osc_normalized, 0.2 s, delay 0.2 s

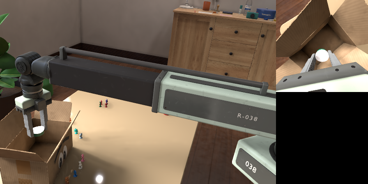R 648 -573 160, 0 0 -100, -86 -50 0, 47. Camera 677 272 710, -41 -81 -43, -90 42 7

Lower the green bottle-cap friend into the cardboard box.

[0.000, 0.000, -0.125, 0.000, 0.000, 0.000, 0.22]
